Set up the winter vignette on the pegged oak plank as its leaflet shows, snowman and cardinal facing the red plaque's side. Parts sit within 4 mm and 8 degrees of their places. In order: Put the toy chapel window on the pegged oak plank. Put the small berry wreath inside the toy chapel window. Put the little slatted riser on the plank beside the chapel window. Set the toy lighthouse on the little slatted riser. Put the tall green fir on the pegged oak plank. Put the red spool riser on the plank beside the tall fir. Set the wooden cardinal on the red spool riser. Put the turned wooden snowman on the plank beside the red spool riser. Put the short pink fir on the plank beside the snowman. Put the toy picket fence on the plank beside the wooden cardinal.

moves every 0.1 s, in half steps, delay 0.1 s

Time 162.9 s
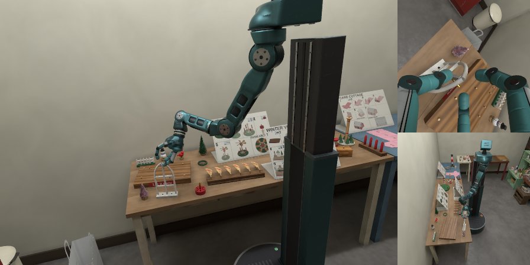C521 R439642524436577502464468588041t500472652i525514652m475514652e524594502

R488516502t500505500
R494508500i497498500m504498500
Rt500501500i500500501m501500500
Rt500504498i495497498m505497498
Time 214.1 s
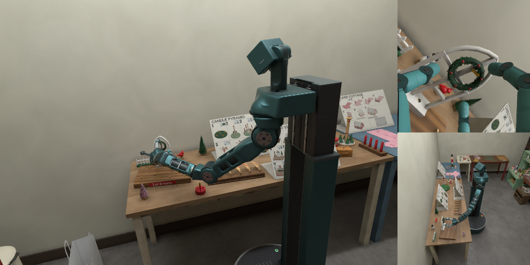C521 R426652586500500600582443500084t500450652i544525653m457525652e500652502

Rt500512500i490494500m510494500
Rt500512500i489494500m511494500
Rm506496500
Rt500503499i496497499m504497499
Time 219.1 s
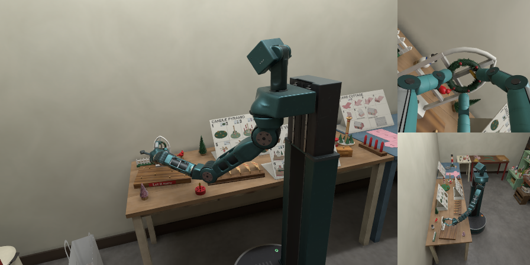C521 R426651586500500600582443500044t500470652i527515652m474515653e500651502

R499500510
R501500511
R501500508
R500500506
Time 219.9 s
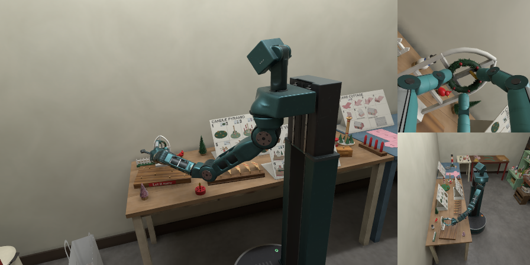C521 R426651589500500600582443500045t500470652i527516652m474515653e499650504

R499500504i498499500
hold
R500500503
hold
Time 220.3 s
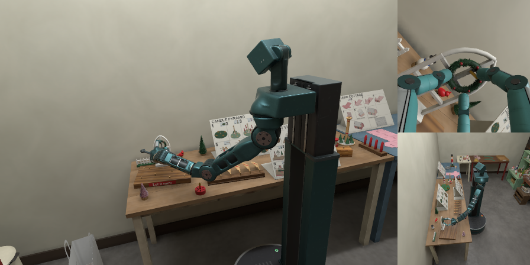C521 R426651590500500600582443500045t500470652i528516653m474515653e499650504

Ri497498500
hold
Ri497498499
R501502498
R500502497
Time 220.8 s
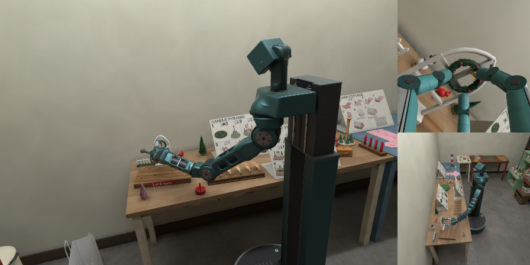C521 R426651590500500600582443500045t500470652i527516653m474515653e499650504

R500502497i497498499
hold
R500502497i497498499
hold
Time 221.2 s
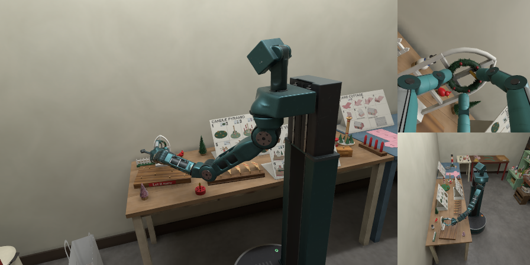C521 R426651589500500600582443500044t500470652i527515653m474515653e499650504

R501500496
R501500493
R500502487i497498499
R500500484
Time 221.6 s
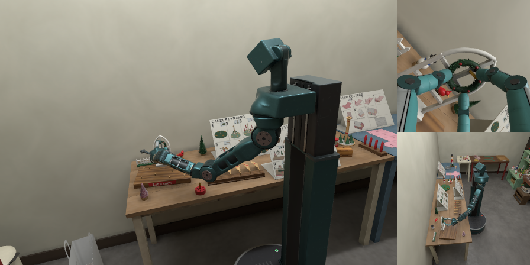C521 R426651588500500600582443500044t500470652i526515653m474515653e500651503

R501500490
Ri499499499
R500498500i502501500
Ri502501501
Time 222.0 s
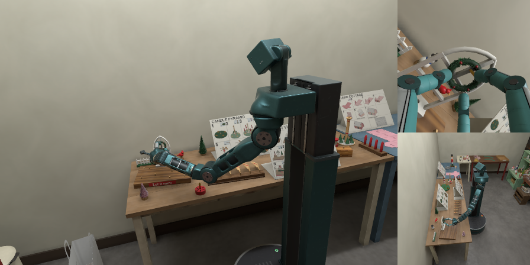C521 R426651586500500600582443500042t500470652i524514651m474515653e500652502

Ri502501501
hold
hold
R498498499
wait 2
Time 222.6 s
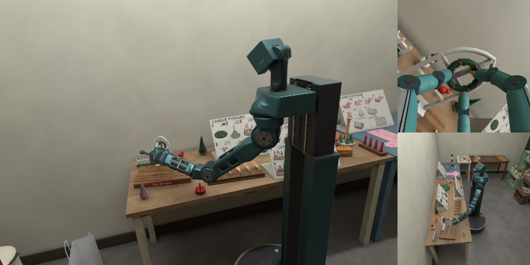C521 R426651586500500600582443500044t500470652i526515652m474515653e500651502

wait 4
R502502507
R503502513
R501502514
R499502510
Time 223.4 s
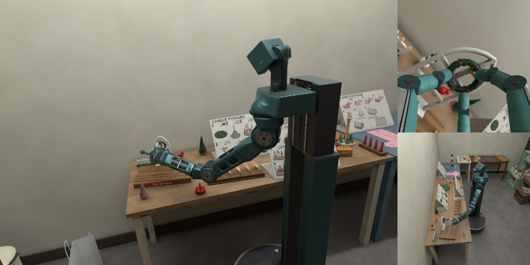C521 R426651588500500600582443500044t500470652i526515652m474515653e500651503

R499500507
R500500506
hold
R500500503
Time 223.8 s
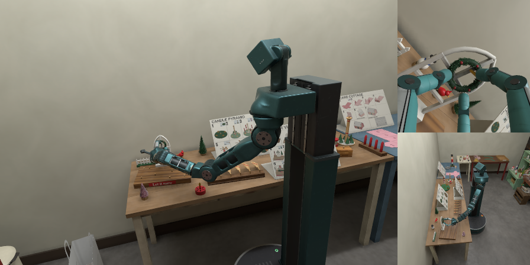C521 R426651589500500600582443500044t500470652i526515653m474515653e500650504

R500500503
R500500503
R500500503
hold
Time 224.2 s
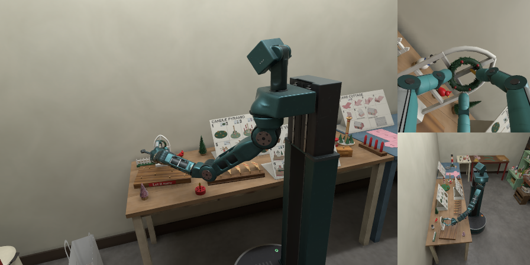C521 R426651590500500600582443500044t500470652i526515653m474515653e499650504

hold
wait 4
R500500497
hold
R500500497
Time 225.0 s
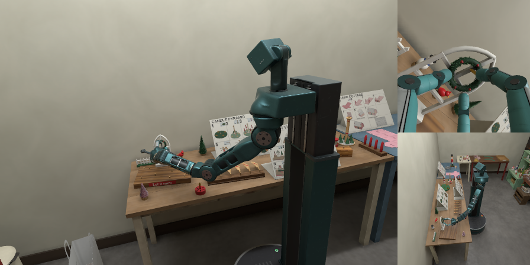C521 R426651590500500600582443500044t500470652i526515653m474515653e499650504

R500500497
R500500497
R501500496
R501500493
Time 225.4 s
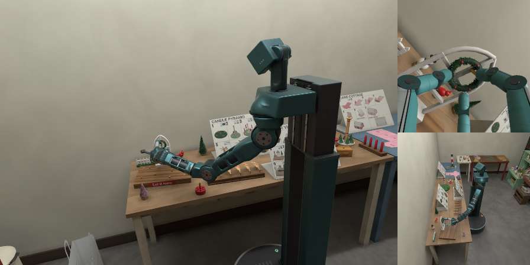C521 R426651589500500600582443500044t500470652i526515653m474515653e500650503

R500500487
R499500483
R500500487
hold
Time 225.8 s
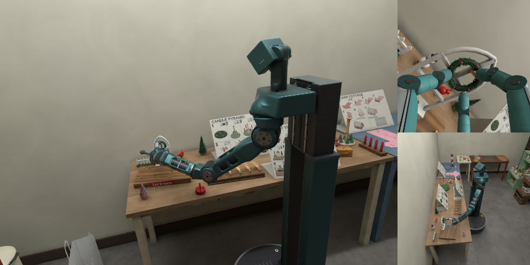C521 R426651586500500600582443500044t500470652i526515653m474515653e500652502

hold
hold
hold
hold
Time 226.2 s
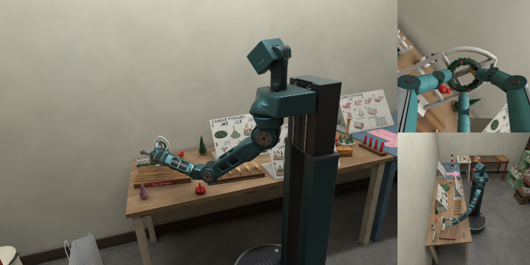C521 R426651586500500600582443500044t500470652i526515653m474515653e500652502

R499498504500498500500
R499496507
R499496507500496500500
R499500507
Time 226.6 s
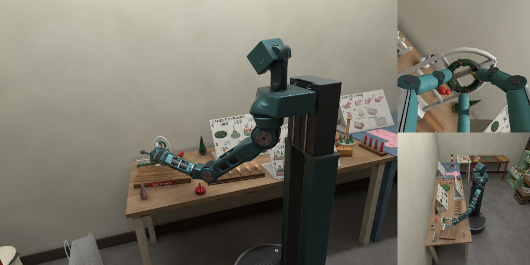C521 R426651587498500600582443501044t500470652i526515653m474515653e500652503

R500502506
R499500504
R499500504
hold
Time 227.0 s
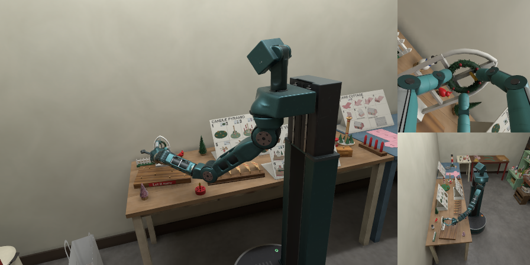C521 R426651589498500600582443502044t500470652i527515653m474515653e500651503

R502500504
hold
R500500503
R500500503
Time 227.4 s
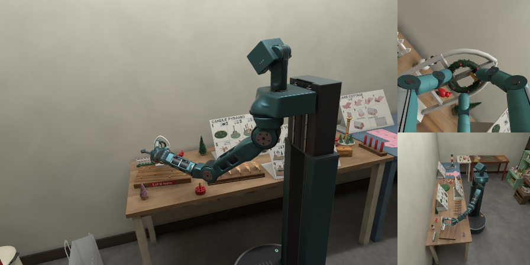C521 R426651589498500600582443502044t500470652i527515653m474515653e500651504

hold
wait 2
Rt500499501
R500502497
hold
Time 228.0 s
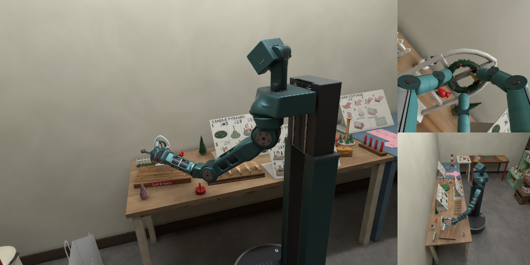C521 R426651589498500600582443502045t500470652i527515653m474515653e500651504

Ri499499499
R501500498
hold
R500500497
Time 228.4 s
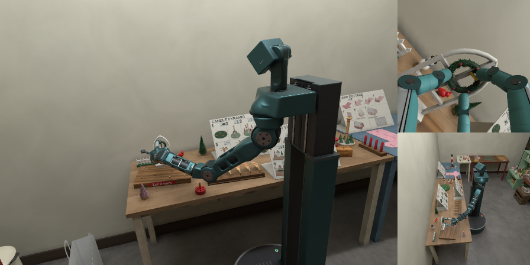C521 R426651589498500600582443502045t500469653i527516652m474515653e500651503

Ri498499500
R500500497
hold
R500500497
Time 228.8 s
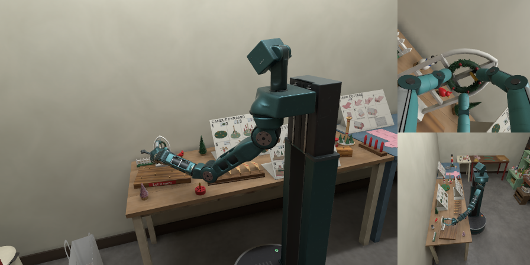C521 R426651588498500600582443502045t500469653i527515652m474515653e500652503

R500500494
R501500493
R502500488
R500500487
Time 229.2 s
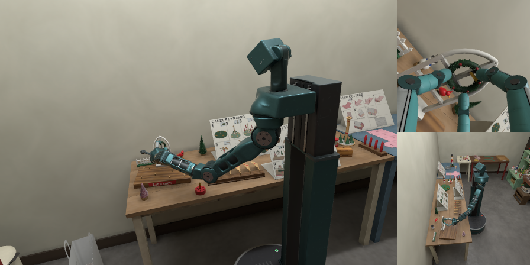C521 R426651587498500600582443502045t500469653i526515653m474515653e501652503

R501500490
hold
R500500500
hold
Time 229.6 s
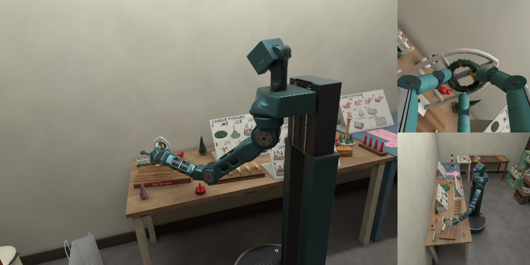C521 R426651585498500600582443502044t500469653i526515652m474515653e501653501

hold
Ri500500499
hold
hold
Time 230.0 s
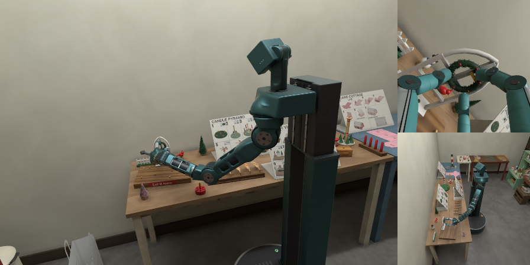C521 R426651586498500600582443502044t500469653i526515652m474515653e501653502

R500500503i500500501
R500500506
R499500507
R499500507
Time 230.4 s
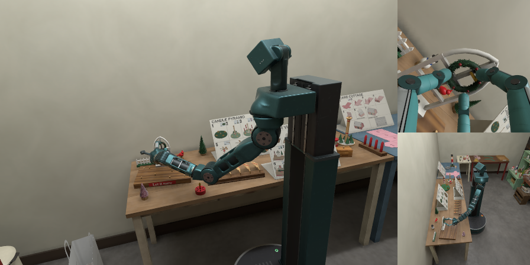C521 R426651586498500600582443502045t500469653i526515653m474515653e501652502

hold
R500500503500498500500
R500498503
R500500503
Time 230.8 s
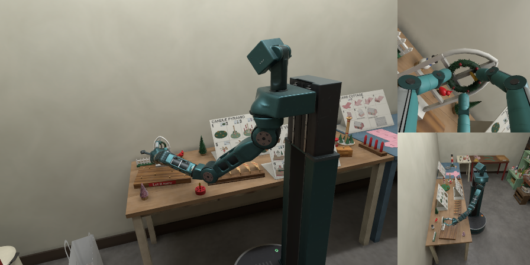C521 R426651587497500600582443502045t500469653i527515653m474515653e501652503

R499500502
hold
hold
R500498500
hold
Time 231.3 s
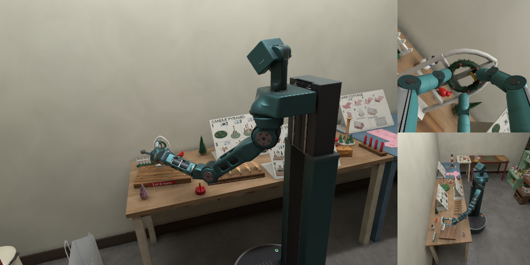C521 R426651588497500600582443502045t500469653i526515653m474515653e501652503

R500496500
R500496500
R500494500
R500494500
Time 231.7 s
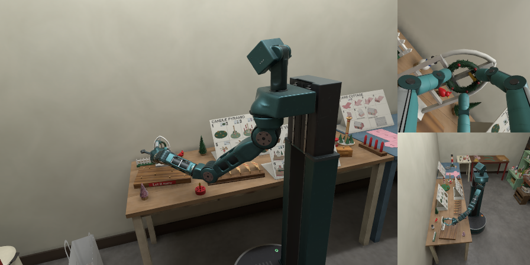C521 R426650588497500600582443502045t500469653i526515653m474515653e501652503

hold
hold
R501480477499500502500
R501458459494500500500t500499500i502501500m498501500
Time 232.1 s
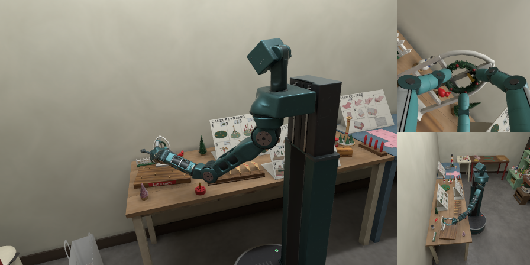C521 R426648586497500600582443503045t500469653i526515653m474515653e501652502

R502434460472502500500t500493500i507504500m493504500
R501418474449502499500t500488500i511507500m489506500
R499410486436500498500t500484500i515508500m486508500
R500412494432500497500t500482499i516509499m484509499
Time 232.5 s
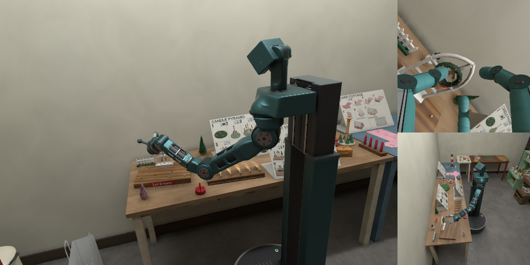C521 R426633580497531595582446520067t500458653i536521653m464521653e493641505

R501414498434500497500
R501420498444500498500m493504500
R503448500467500499500t500498500
R502480501
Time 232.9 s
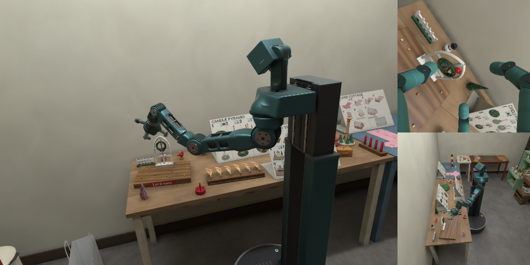C521 R426619579498564577581456539092t500445652i547527652m453527653e487615516

hold
hold
hold
hold
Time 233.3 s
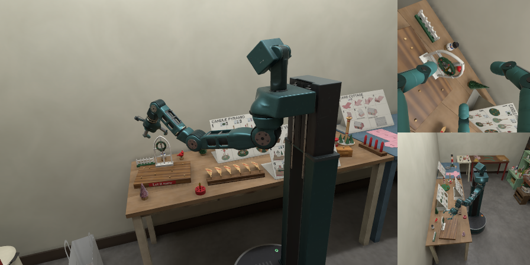C521 R426619579498564576581456539093t500445652i547527652m453527653e487614516

hold
R503502500
hold
R500500500
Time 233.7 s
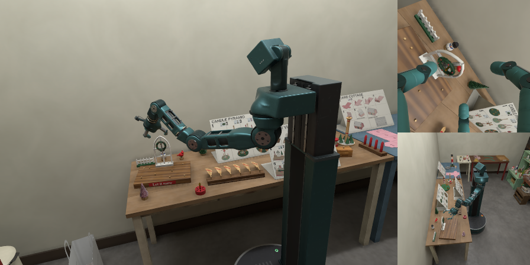C521 R426619579498564576581456539093t500445652i547527652m453527653e487615516

hold
hold
B499500500
B496500500
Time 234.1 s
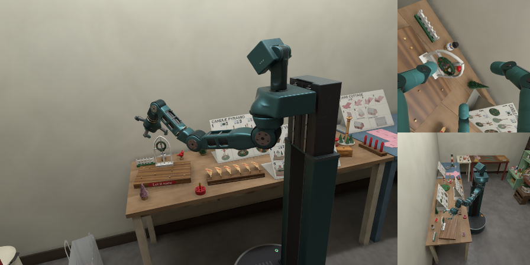C521 R426619579498564577581456539093t500445652i547527652m453527653e487615516

B491500499
B485500497
R504498501 B480500496
B475500496
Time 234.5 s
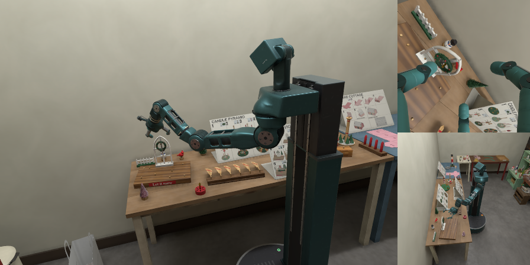C521 R432619581499564577581456538093t500445652i547527652m453527653e493615518

B471500495
B466500494
B461500494
B457500493
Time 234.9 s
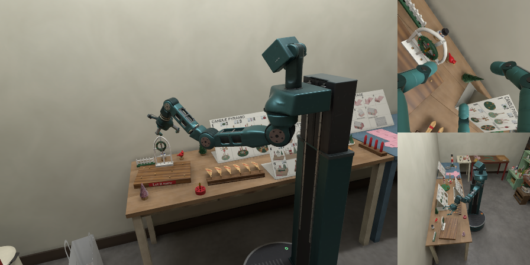C521 R448619585500564577582456537093t500445652i547527652m453527653e507615521

B453500492
B449501491
B445501491
B442500492
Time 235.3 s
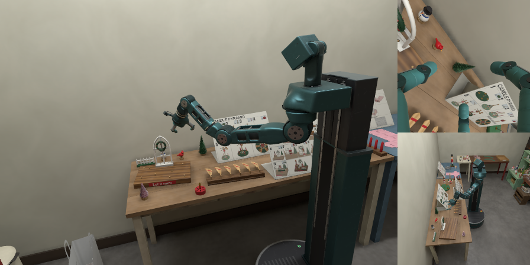C521 R472619592502564577583456535093t500445652i547527652m453527653e530615527

B439500493
B436501490
B433501488
B431501489
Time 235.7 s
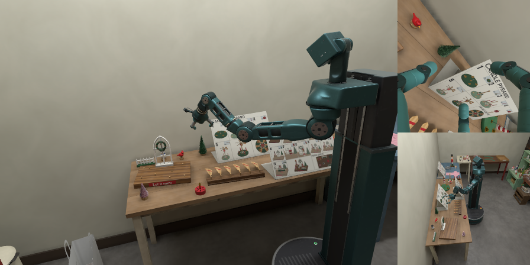C521 R498619598504564576583456533093t500445652i547527652m453527653e550615530

B429501490
B427501489
B425501490
B425501489
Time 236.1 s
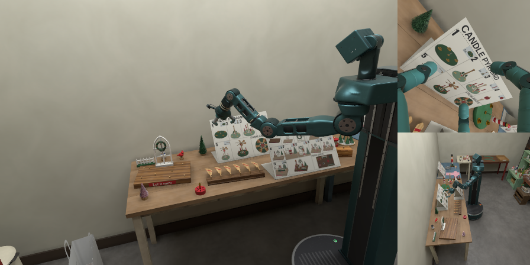C521 R537619606507564576585456530093t500445652i547527652m453527653e591615537

B425501489
B424501488
B424501489
B424501489
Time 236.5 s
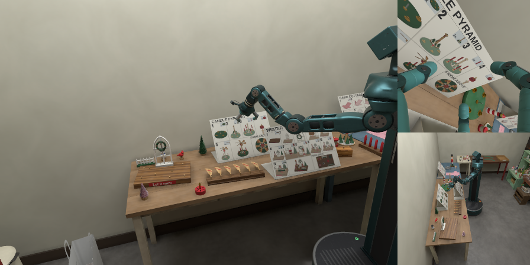C521 R574619612509564576586456527093t500445652i547527652m453527653e625615541

B425501489
B426501489
B427501489
B429501489
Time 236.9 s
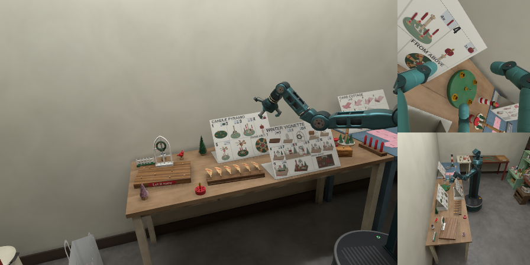C521 R610619617512564576586456524093t500445652i547527652m453527653e659615544

B431501490
B433501490
B435501491
B439500491
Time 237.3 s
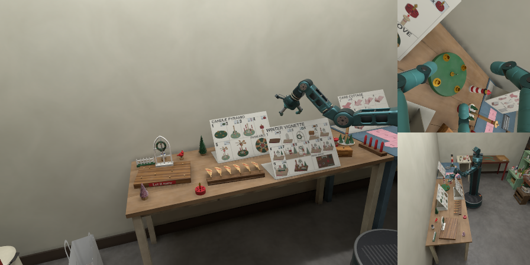C521 R643619620514564575587456521093t500445652i547527652m453527653e689615546

B442500492
B445500491
B448501491
B453500492
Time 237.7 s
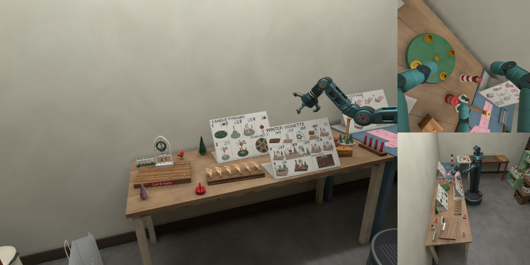C521 R670619622516564575588456519093t500445652i547527652m453527653e715615547

B456500494
B461500494
B465500493
B470500495
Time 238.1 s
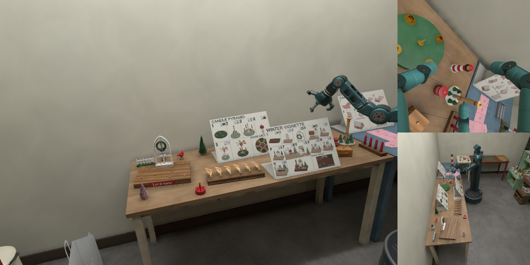C521 R690619623517564575588456517093t500445652i547527652m453527653e733615547

B475500496
B480500496
B485500497
B490500498
